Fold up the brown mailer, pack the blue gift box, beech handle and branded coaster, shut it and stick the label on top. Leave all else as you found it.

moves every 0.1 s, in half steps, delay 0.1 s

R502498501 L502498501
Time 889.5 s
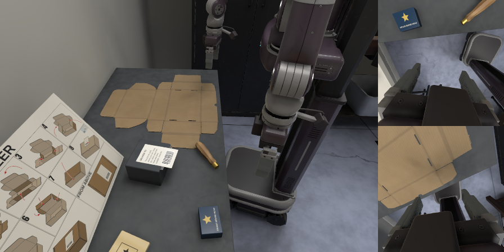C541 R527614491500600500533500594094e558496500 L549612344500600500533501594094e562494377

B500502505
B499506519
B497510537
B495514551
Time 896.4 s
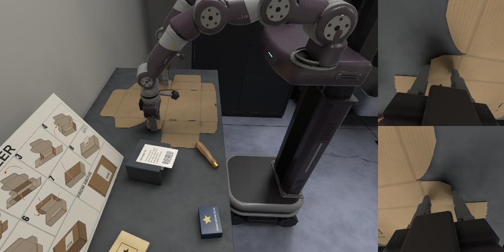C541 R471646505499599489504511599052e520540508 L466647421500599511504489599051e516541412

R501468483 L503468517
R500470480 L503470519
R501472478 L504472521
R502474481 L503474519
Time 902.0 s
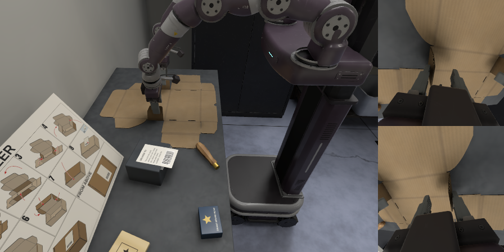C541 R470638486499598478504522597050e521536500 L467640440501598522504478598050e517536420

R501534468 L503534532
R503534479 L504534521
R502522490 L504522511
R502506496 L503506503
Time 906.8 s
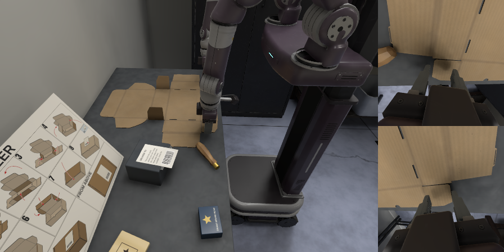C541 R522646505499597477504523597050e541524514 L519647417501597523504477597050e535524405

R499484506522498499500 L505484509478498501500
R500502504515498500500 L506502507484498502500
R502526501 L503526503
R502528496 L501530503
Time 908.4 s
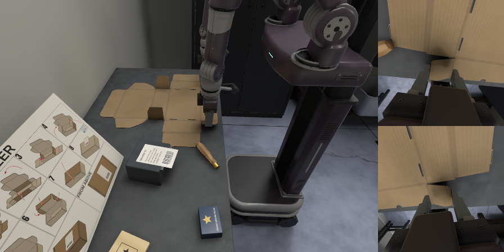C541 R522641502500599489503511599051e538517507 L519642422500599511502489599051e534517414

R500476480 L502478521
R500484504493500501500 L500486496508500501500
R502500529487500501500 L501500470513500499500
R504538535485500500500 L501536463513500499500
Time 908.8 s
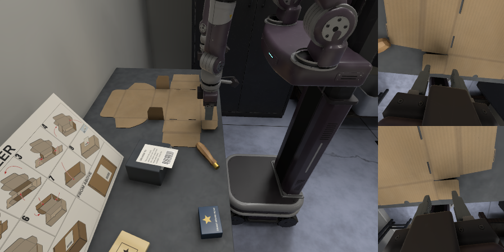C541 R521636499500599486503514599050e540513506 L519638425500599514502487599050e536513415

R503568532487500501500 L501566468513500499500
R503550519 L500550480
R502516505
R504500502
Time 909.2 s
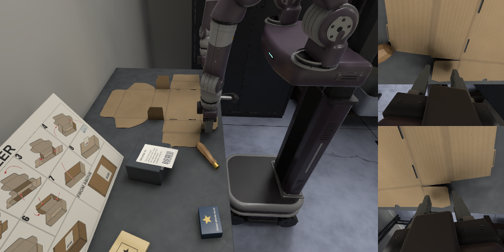C541 R521646506500597477502523597050e540524515 L519648418501597523502477597050e536524406

L504498500
hold
hold
R499508497 L500508504
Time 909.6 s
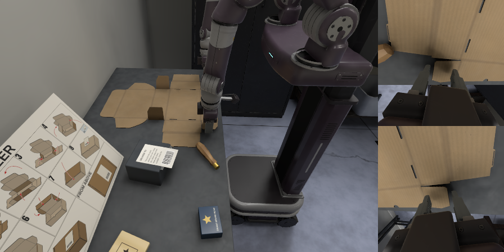C541 R522647506499597477502523597050e540524515 L519648418501598522502478597050e536524406

R500514496 L503514508
R500506491 L503506512
R500492485 L503492517
R502478481 L503478517
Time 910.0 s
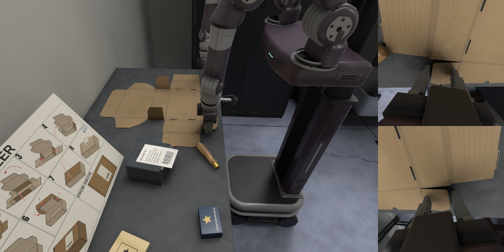C541 R521649505500597477502523597050e540526514 L519650420501598522502478598050e536526407

R501466483 L502466516
R502464477 L503464523
R501466474 L501466527
R500468471e497470481 L503470528e504484511
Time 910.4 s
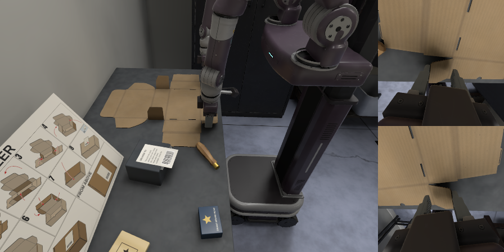C541 R521642501499598478502522598050e541520511 L519643423500598521502479598050e537520410

R500472467 L503474532
R500484461 L502484538
R500498456 L502496545
R501506450 L503506552
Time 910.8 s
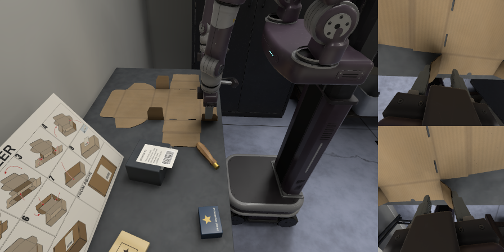C541 R521637494500598478502522597050e541515506 L520638431500598522502478598050e539515415

R501512445 L502512554
R501520450 L502520549
R501528459 L503528541
R501534468 L501534531
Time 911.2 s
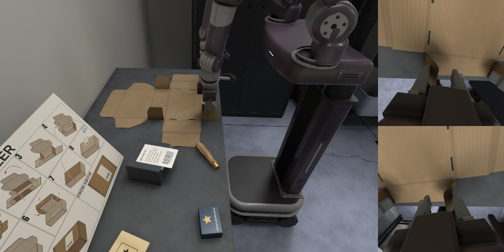C541 R521640483500598478502522598050e540518497 L520641442501598522502478598050e539518424

R501534478 L502534521
R502520490 L502520510
hold
hold
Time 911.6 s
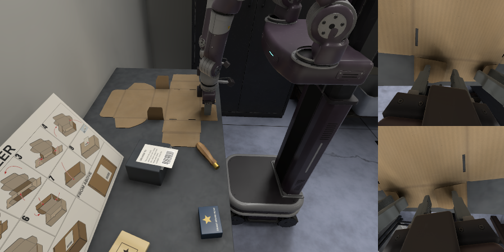C541 R521647478500597478502522597050e540525494 L520648447501598522502478598050e538525428

hold
hold
L500500500
R499488506502500501500 L501488494498500499500
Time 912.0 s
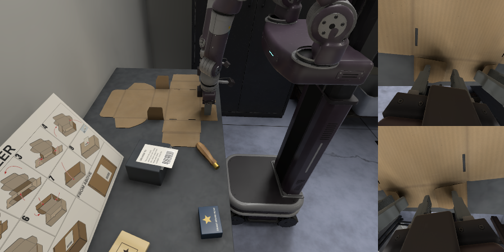C541 R521647478500597477502523597050e540525494 L520648447501598522502478597050e539525427

R497468516506498501500 L501468483496498500500
R499458532509498500500 L501458468493498501500
R499462550509500500500 L500462452491500500500
R509474552513500495486 L477476454487500499500
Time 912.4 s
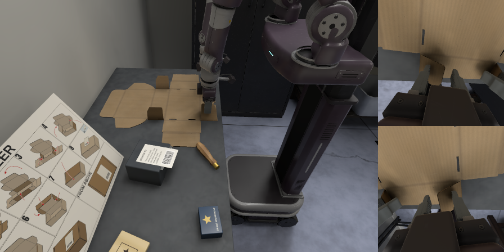C541 R520641482500598481502519598050e539519495 L520642443500598519501481598050e538519426

R524486539519500487500 L436494476485502500500
R530494527521498483500 L419514505483502499540
R525496518520498485500e468494488 L434528545485500500540e458534560
R521498512514500489500 L459532580486500502535
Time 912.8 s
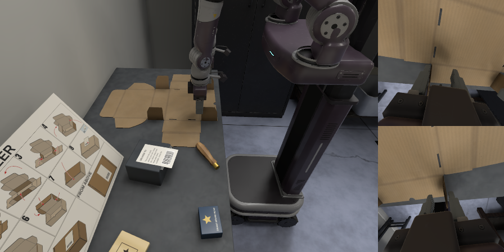C541 R524637491507599493502507600036e532512496 L508640438501600509502491600059e526516427

R517498506 L486530599488500503500
R512498503503500499464 L497530589490500502500
L500532548
L500530515
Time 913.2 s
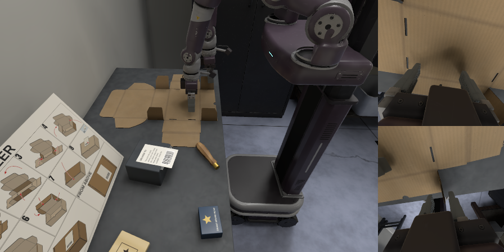C541 R527637493512599499502500600024e531512494 L503648456501600500502500600094e527526444

L500524500
L501516498
L501516498
hold
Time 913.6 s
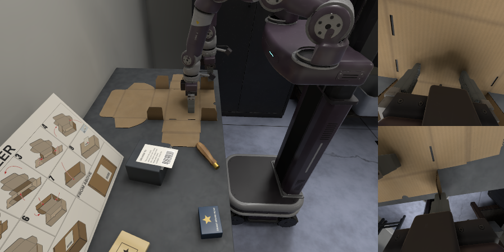C541 R527637493512599500502500600002e530512494 L503651458500600500502500600094e527530445

hold
R496496500501500494505
R493494501499500488500
R491492500498500484500
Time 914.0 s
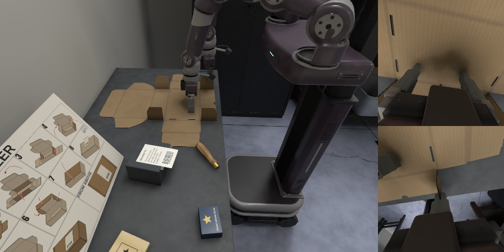C541 R527637493514599500502500600002e530512494 L503651458500600500502500600094e527530445

R487490501500500485500
R476488500
R462484501
R450482499499502506500
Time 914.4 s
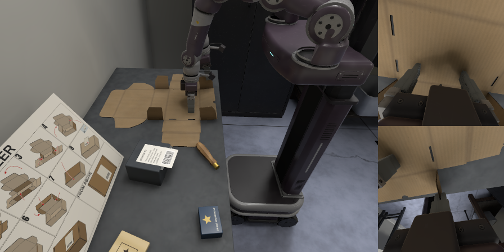C541 R524635493525597500502500600002e528514495 L502651458500600500502500600094e527530445

R439484499499502513500
R433494498501502518505
R430504499501504518500
R433514498500504520500
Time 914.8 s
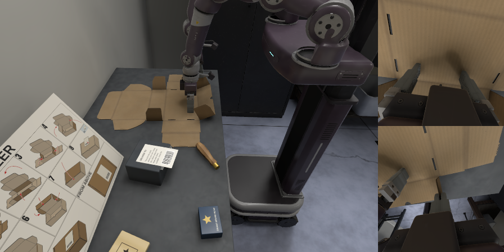C541 R514633494521598500500500600003e528514496 L502651459499600500502500600094e526530445

R437524498500504520500
R448532498501504518500
R457536498502504516500
R470538498
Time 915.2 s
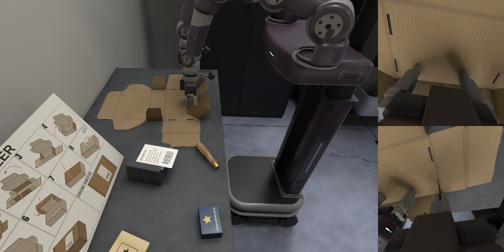C541 R501636494511599499501501600003e526518496 L502651459499600500502500600094e526530445

R483540499
R496534498501502503500
hold
hold
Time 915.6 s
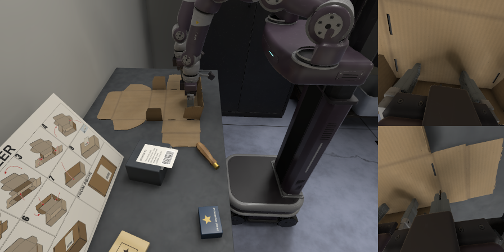C541 R495639494508600499501501600003e524523496 L502651459499600500502500600094e526530445

hold
R511518500500500489490
R504518502501500478500
R497520501502502477500
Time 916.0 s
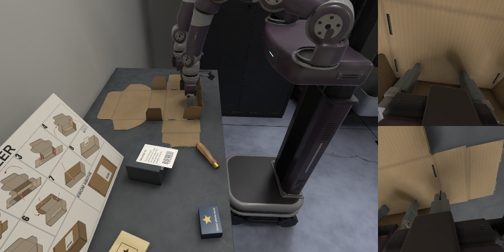C541 R494640494510600500501500600002e523524496 L502651459499600500502500600094e527530445

R494518499502502481500 L506514496498498499500
R496514500501500492500 L494500495498494499500
L475486493498490499500
L442482483501492503500
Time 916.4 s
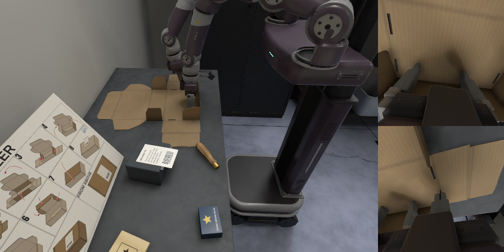C541 R493642494526597500502500600002e521533497 L501651458500600500500500600094e526530444

L424484468503498503500
L434490442503500508500
R501506498 L457494419503500517500
L481496410505500524500
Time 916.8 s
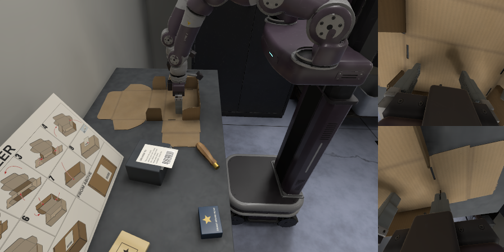C541 R493642494526597500502500600002e521533497 L488648451497600502498498600094e522530437

L496496412505500528500
L504498443510500546500
L507498475515500564500
L508496486506498560500
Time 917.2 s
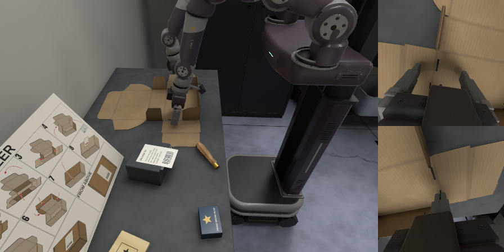C541 R493642494525597500502500600002e521532497 L485648434467594509499490600094e521527425

L511504494484494535500
L512514499475494513500
L508518501485496504500
L506518501
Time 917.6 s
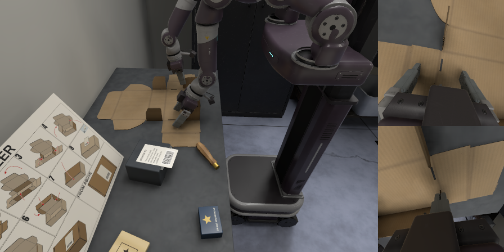C541 R493642494525597500502500600002e521533497 L486649433447585500498499600094e523531431

R501504498501500503500 L507520499
R501504498501500503532 L507522499
hold
L507522499
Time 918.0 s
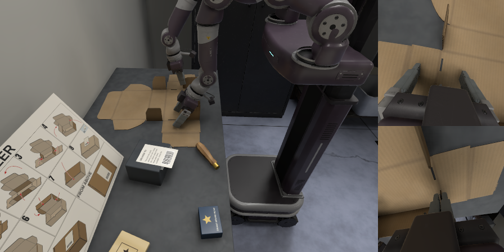C541 R493642494525597500502500600023e521533497 L486649433447585499498500600094e523532431

R498500499
R481496498500500504500
R446490498500498515500
R420484497499498522500e498500499 Le516524498
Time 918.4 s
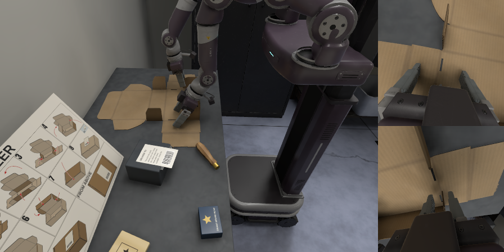C541 R490642494522598500501500600034e520534497 L486649433447585499498500600094e523531431

R412482495498498523500
R412484495500496524500
R409484496500496524500
R418486496499496522500
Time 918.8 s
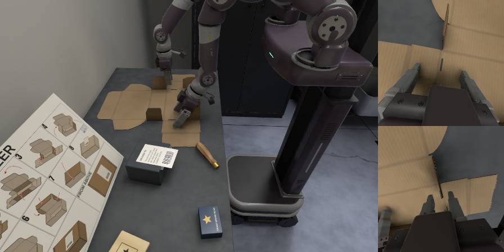C541 R473639493507600500500500600034e520536497 L486649433447585499498500600094e525532431

R435488497500498520500
R459492499501498513500
hold
R496498500499500502466
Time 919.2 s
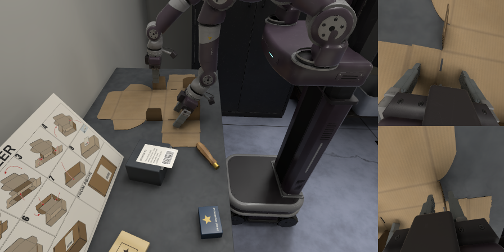C541 R459637493494600500497500600034e519541497 L486649433447585499498500600094e525532431

hold
hold
hold
hold
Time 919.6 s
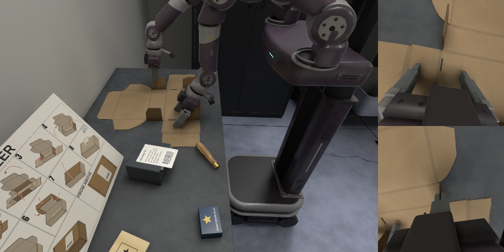C541 R459637493493600500497500600002e519541497 L486649433447585499498500600094e525532431

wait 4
R501502498
hold
hold
R502500501499500506505
R505496502499500513500
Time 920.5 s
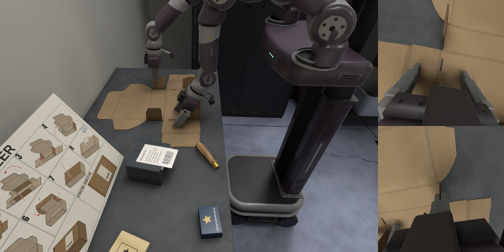C541 R459636493493600500498500600002e519541497 L486649433447585499498500600094e525532431

R510494502500500515500
R515492500500500515500
R529490500500500509500
R541488501501500503500
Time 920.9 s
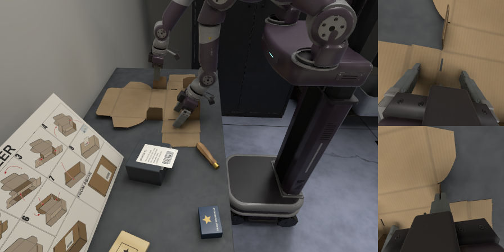C541 R461635493479598499498500600002e520532497 L486649433447585499498500600094e525532431

R552490497504502495500
R559494491508506488500
R563502487509512484505
R564512485509516484500
